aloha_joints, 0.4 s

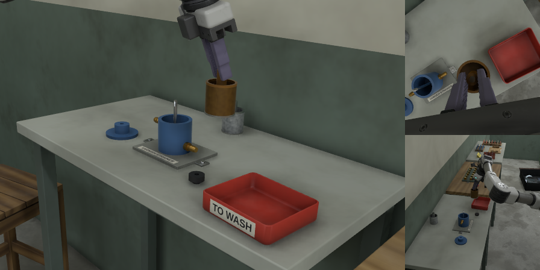R joints -58 108 77 108 86 85 -56, 768 11 1077, 35 3 -94, 6 -100 -1, 17. Torso joints 641. Camera 435 -712 1241, 36 87 -34, 93 -37 4
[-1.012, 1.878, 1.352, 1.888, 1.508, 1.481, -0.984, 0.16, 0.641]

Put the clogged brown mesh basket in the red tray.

[-0.811, 1.846, 1.438, 1.858, 1.565, 1.414, -0.986, 0.00, 0.641]
